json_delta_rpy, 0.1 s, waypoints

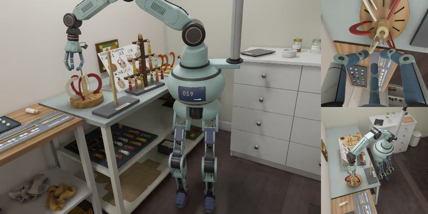R 125 -657 987, 11 -16 -98, 69 72 -4, 29, tips 0 -23 147, 19 11 147, -19 11 146. Base. Camera 1241 202 1283, -87 -28 -40, -28 96 -7

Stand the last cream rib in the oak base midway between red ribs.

{"arm": {"position": {"x": -27.6, "y": 23.2, "z": 30.0}, "rotation": {"roll": 1.6, "pitch": -0.8, "yaw": -6.0}, "grip": 0.21, "thumb": {"thumb_x": 0.0, "thumb_y": 0.0, "thumb_z": 0.2}, "index": {"index_x": 0.9, "index_y": 0.4, "index_z": 0.5}, "middle": {"middle_x": -0.4, "middle_y": 0.2, "middle_z": 0.7}}, "base": {"forward": -0.3, "left": 0.1, "turn_left": 0.0}}
